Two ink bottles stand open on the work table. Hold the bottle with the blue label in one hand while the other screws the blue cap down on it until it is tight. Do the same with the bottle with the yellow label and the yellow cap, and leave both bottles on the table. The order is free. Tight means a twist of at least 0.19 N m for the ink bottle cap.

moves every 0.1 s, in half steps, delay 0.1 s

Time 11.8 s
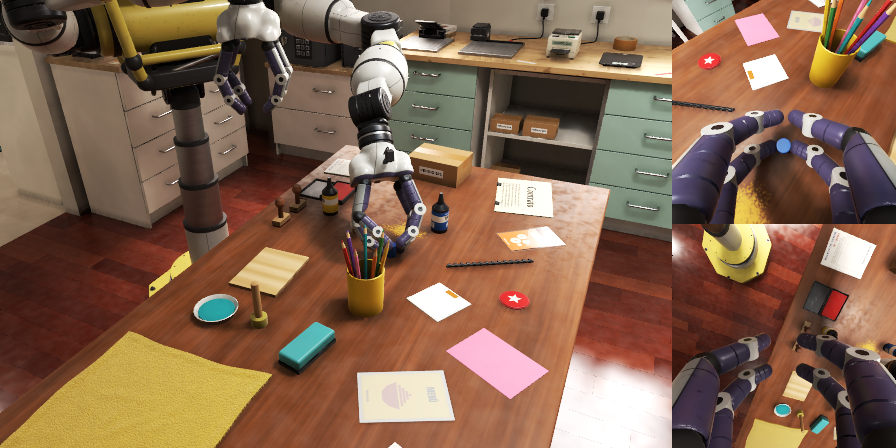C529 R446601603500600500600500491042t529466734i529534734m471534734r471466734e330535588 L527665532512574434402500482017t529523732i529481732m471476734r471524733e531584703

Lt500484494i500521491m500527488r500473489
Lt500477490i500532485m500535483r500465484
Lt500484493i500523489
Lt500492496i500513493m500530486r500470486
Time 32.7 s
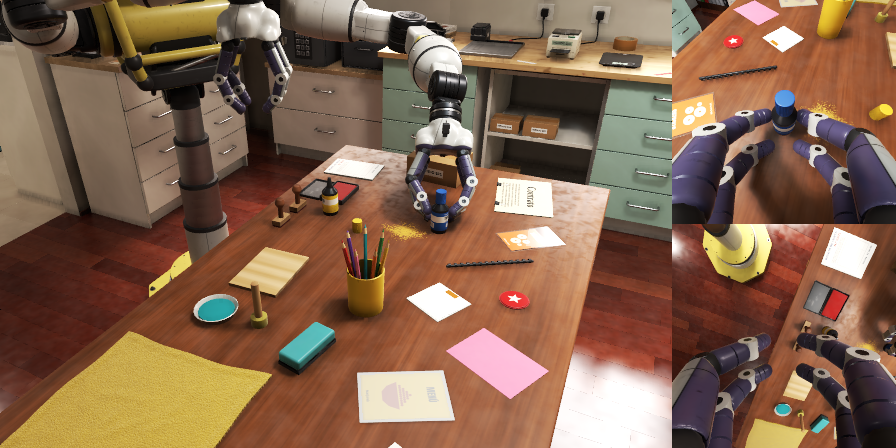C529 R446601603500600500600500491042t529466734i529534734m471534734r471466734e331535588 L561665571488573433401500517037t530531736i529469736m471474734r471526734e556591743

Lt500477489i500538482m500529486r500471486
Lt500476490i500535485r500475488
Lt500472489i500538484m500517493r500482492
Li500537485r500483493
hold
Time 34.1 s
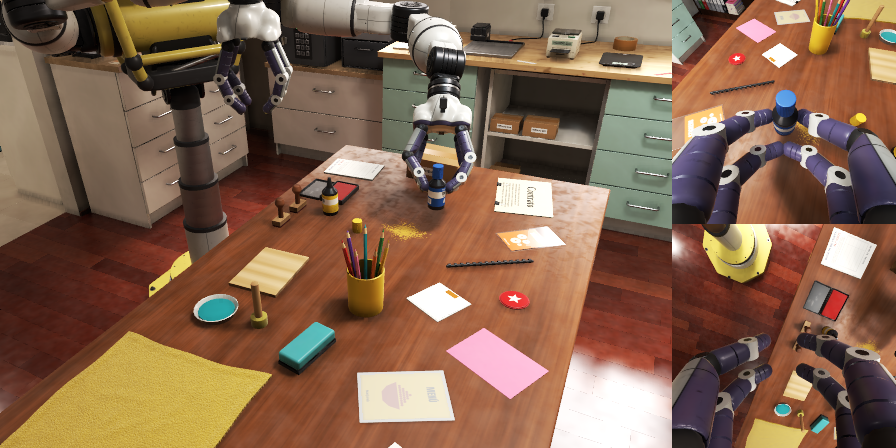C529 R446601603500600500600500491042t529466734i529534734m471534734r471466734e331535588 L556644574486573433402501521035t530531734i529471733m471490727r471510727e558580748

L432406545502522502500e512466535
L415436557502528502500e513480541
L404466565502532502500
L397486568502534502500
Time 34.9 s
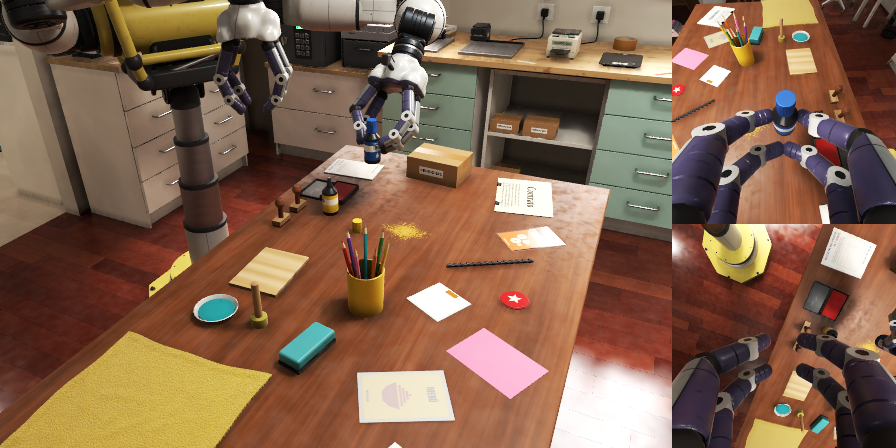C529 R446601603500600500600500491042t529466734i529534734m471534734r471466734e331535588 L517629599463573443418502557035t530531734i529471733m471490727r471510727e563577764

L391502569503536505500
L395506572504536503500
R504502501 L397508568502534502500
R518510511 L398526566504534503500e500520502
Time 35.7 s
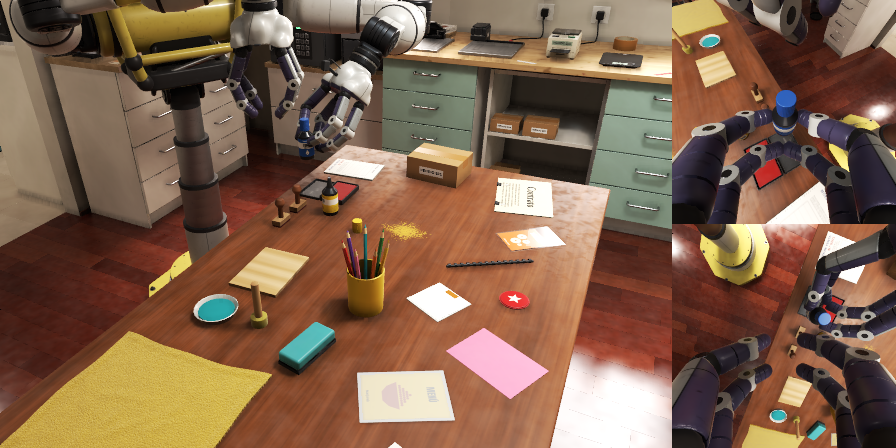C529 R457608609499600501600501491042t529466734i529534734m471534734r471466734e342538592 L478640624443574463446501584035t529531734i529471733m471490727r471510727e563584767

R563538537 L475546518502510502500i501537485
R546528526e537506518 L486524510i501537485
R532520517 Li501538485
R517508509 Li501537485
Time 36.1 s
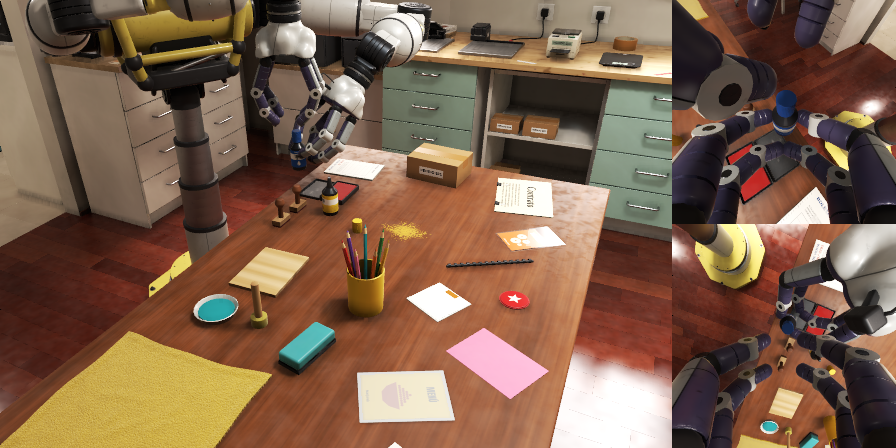C529 R467615615498600500600502491042t529466734i529534734m471534734r471466734e352540597 L474647626441573466450500587035t529531734i529471733m471490727r471510727e563587766

Li501538485
Li501538485
R500500500 Li501538485
R502502502m500499500 Li501538484
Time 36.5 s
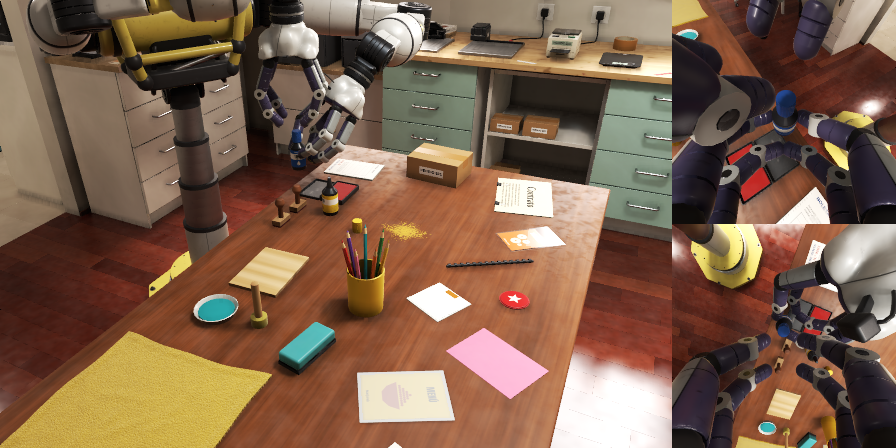C529 R468615616500600500600500491042t529466734i529534734m471534734r471466734e352540597 L474647626441573466450500587035t529531734i529471734m471490727r471510727e563587766

R500514502t500503499i500495499m500495499r500505499 Li501538484
R500528502t500500501i500499500m500499500r500501500 Li501538484
R500542502t500504499i500493498m500494498r500507498 Li501538484
R502546502t500500501i500501501m500501501r500499501 Li501538485
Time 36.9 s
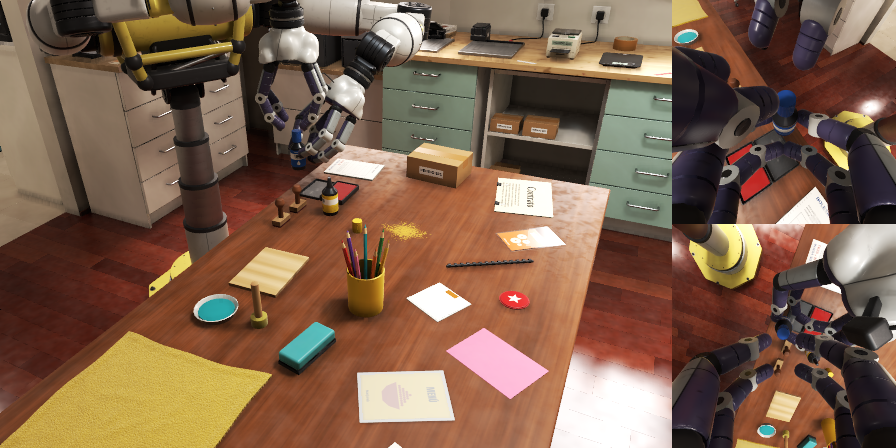C529 R468619616500600500600500491038t529468734i529532734m471531734r471468734e352542597 L474647626441573466450500587035t529531734i529471734m471490727r471510727e563587766

R500544502i500501501 Li501538485
R500536502m500503501r500497501
R498528500t500499500
R500520500t500506500i500494500m500495500r500507500
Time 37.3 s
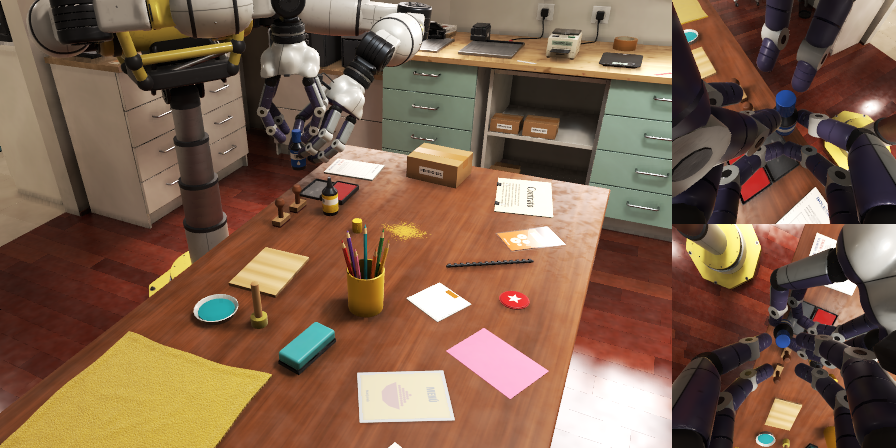C529 R468627617500600500600500491038t529468735i529532735m471532735r471468735e352547595 L474647626441573466450500587035t529531734i529471734m471490727r471510727e563587766

R500510500i500489500m500490500r500511500
Rt500506500i500495500m500495500r500505500
Rt500506500i500494500m500495500r500506500
Rt500504499i500496499m500496499r500504499
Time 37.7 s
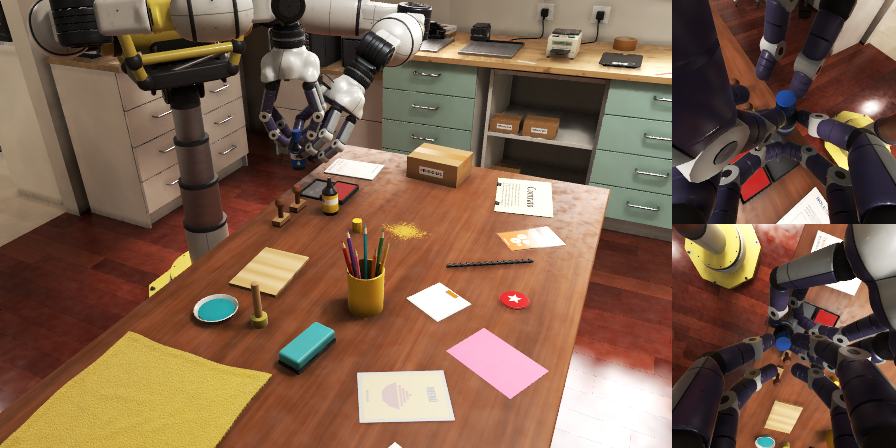C529 R468629617500600500600500491024t529474735i529525735m471525735r471476735e352548595 L474647626441573466450500587035t529531734i529471734m471490727r471510727e563587766

Rt500512496i500483494m500484494r500517494
Rt500518492i500473488m500474489r500526489
Ri500475489m500479491r500521491
R500498500500502500500t500516494i500478491m500489496r500510496
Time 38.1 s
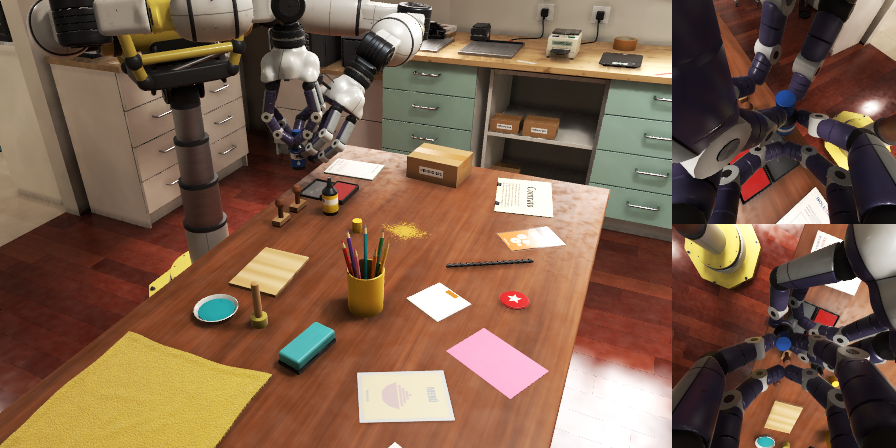C529 R468629617500600500600500491018t529477734i529522734m471511730r471490730e352548595 L474646626441573466450500587035t529531734i529471734m471490727r471510727e563587766

R496498499500514500500t500513495i500481493m500493498r500507498
R492498501500530500500t500512496i500483494m500495499r500505499
R489500502500548500500t500511496i500485495m500497499r500503499
R485500506500562500500t500509497i500487496m500498500r500502500
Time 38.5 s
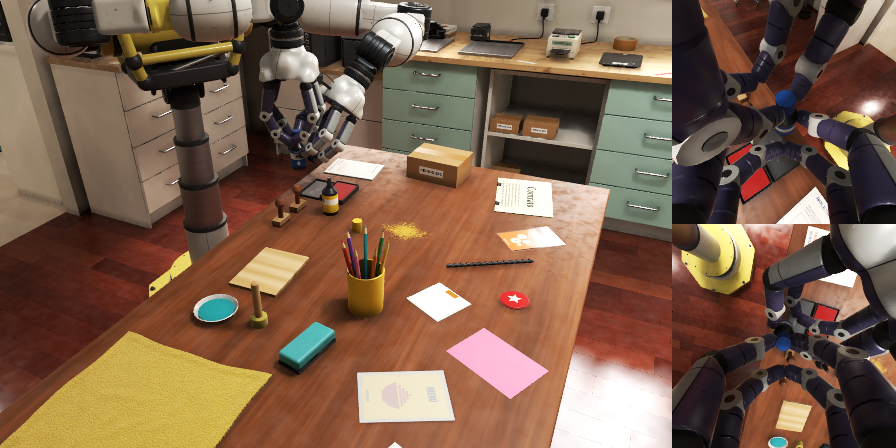C529 R467629617500600500596500471019t529477734i529522734m471511731r471490731e351547594 L474647626441573466450500587035t529531734i529471734m471490727r471510727e563587766

R485500508500566500500t500508497i500489496m500501500r500499500e486480498
R484500510502568500500t500507498i500490497m500502501r500498501
R488498512502566500500t500506498i500492497m500503501r500497501
R490498511502564500500t500505498i500493498m500503501r500497501
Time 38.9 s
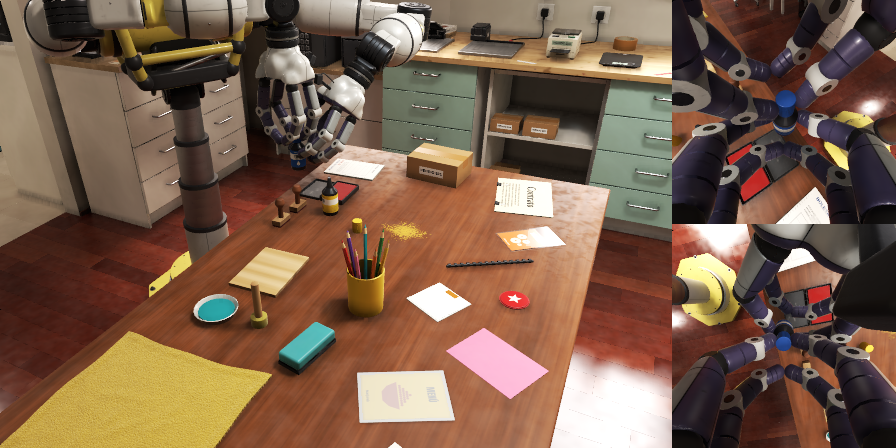C529 R464630618500600499575500434020t529477735i529522735m471513731r471488731e349544594 L474647627441573466450500587035t529531734i529471734m471490727r471510727e563587766

R490500511502554500500t500505498m500503501r500497501
R492500509502540500500t500503499i500495499
R497500506500522500500t500501500i500498499m500499500r500501500
Rt500499500i500501500m500499500r500501500
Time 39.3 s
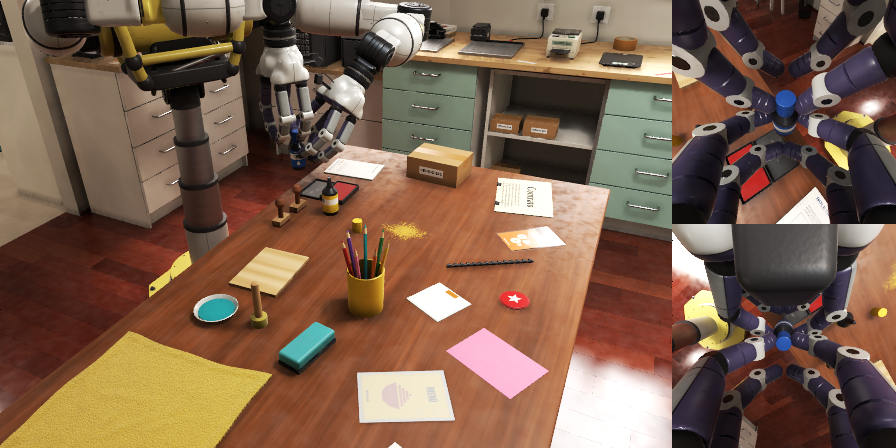C529 R462630620500600500546500411021t529477735i529523735m471516732r471485732e347542594 L474647627441573466450500587035t529531734i529471734m471490727r471510727e563587766

Rt500497500i500503500m500502500r500498500
Rt500495500i500504500m500505500r500495500
R500500500502500500500t500494500i500506499m500511501r500488501
Rt500497500m500511502r500488502
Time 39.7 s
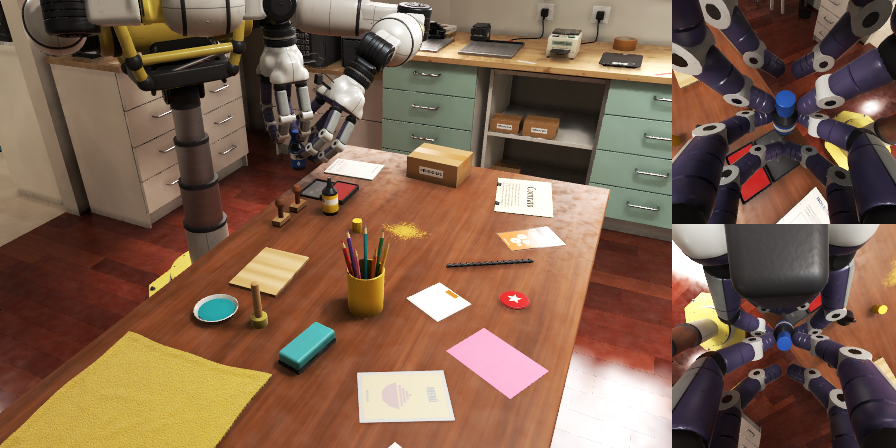C529 R462629621500600500546500411030t529471735i529528735m471520732r471481732e347542594 L474647626441573466450500587035t529531734i529471734m471490727r471510727e563587766

Ri500502500m500509502
R500500498500496500500t500499499i500501500m500506501r500493501
R503500494500480500500t500499500m500504501
R506500491500460500500t500499500
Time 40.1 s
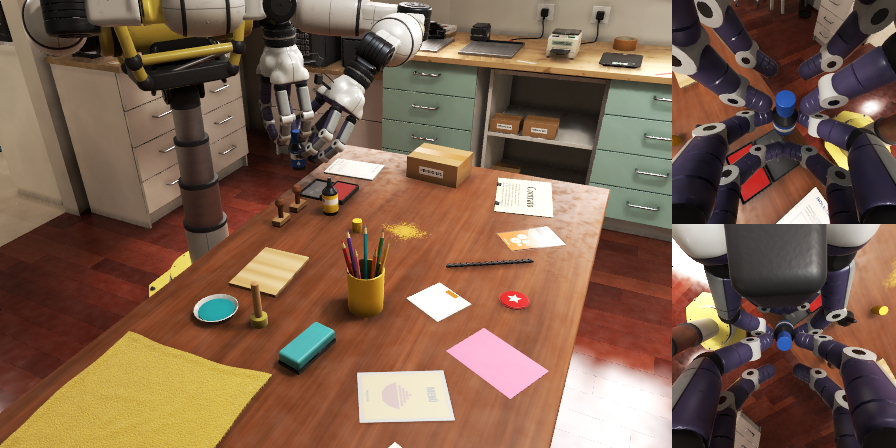C529 R462629620500600500551500414035t529470734i529530735m471529734r471470734e348542594 L474647626441573466450500587035t529531734i529471734m471490727r471510727e563587766

R510502488500436500500e506510501
R513502486500420500500
R516500489498412500500
R520500491498414500500
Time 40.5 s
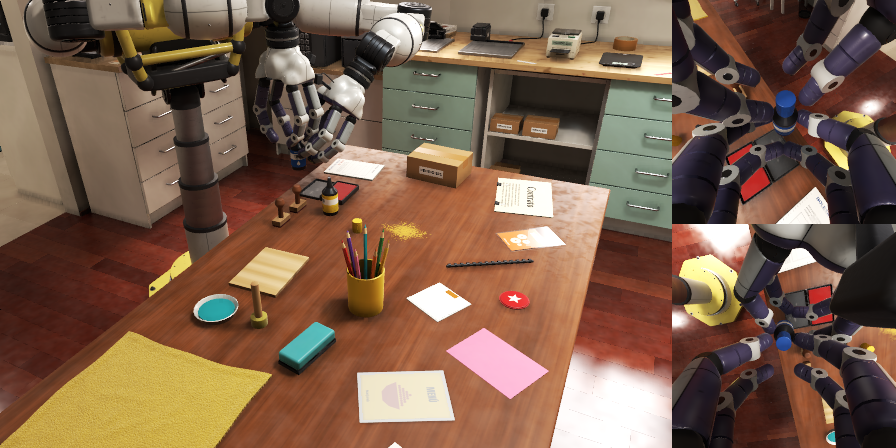C529 R465629617500600501587501452035t529469735i529530734m471530735r471469734e349546594 L474647626441573466450500587035t529531734i529471734m471490727r471510727e563587766

R519500495498426500500
R515502496498446500500t500505500i500495500m500495500r500505500
R509500497498472498500r500509500
Rt500505500m500495500r500504500
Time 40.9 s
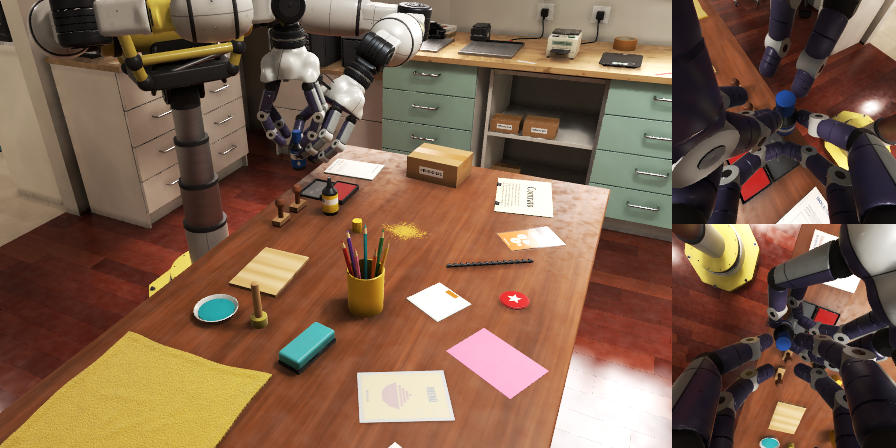C529 R468630616500600500600500492028t529473735i529527734m471527735r471473734e352549595 L474647626441573466450500587035t529531734i529471734m471490727r471510727e563587766

Rt500505500i500495500m500495500r500504500
Rt500501500i500499500m500499500r500501500
R500500500500500500500t500506498i500491497m500491497r500510497
Rt500513494i500482492m500482492r500519492
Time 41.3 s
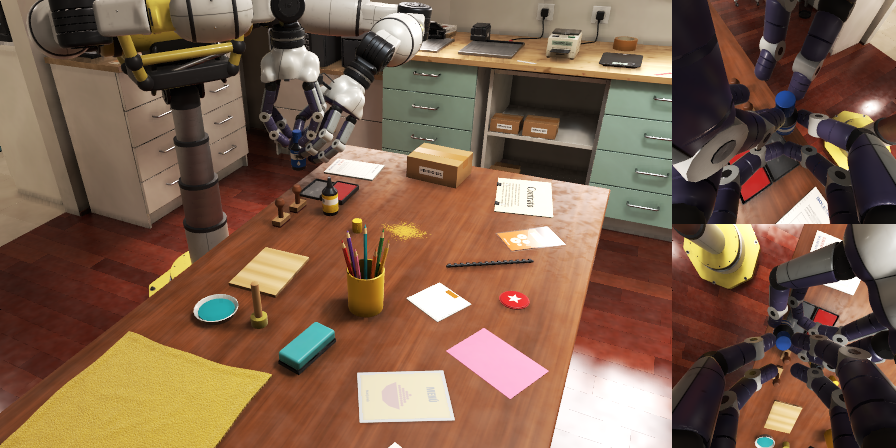C529 R468629616500600500600500491023t529475735i529524735m471524735r471477734e352548595 L475647626441573466450500587035t529531734i529471734m471490727r471510727e563587766

Rt500517493i500477490m500477490r500523490
hold
Rt500517493i500477491m500488495r500512495
R500498500500502500500r500512496
R496498501500514500500t500517494r500511496
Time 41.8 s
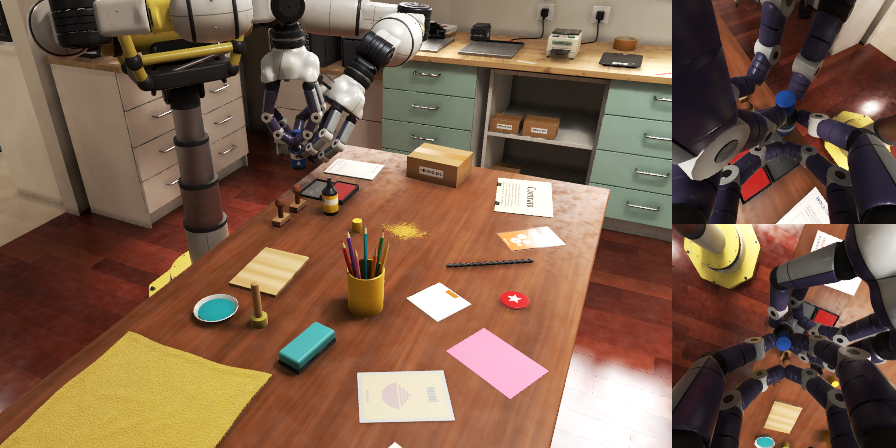C529 R468630616500600500600500491019t529477734i529522733m471511729r471490729e352548595 L475646626441573466450500586035t529531734i529471734m471490727r471510727e563587766

R492500501500530500500
R488500502500548500500t500516494i500479492m500489496r500510496
R487500506500560500500t500514495i500480493m500491497r500508497e488480498
R487498508502564500500t500513495i500482493m500492497r500507497
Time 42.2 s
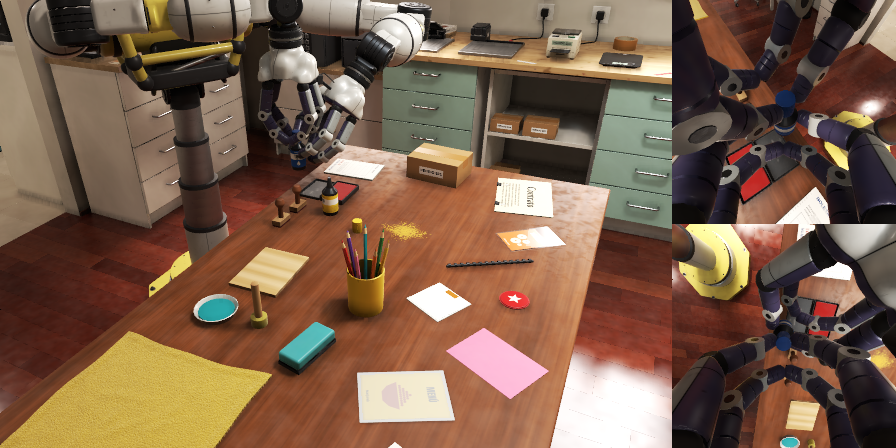C529 R466630617500600499592500461019t529478734i529522733m471511730r471490730e350546594 L474647626441573466450500587035t529531734i529471734m471490727r471510727e563587766

R486498510502564500500t500512496i500483494m500494498r500505498
R486500510502564500500t500511496i500485495m500496499r500504499
R488500512500566500500t500510496i500486495m500497499r500502499
R489500514500566500500t500509497i500488496m500498499r500501500
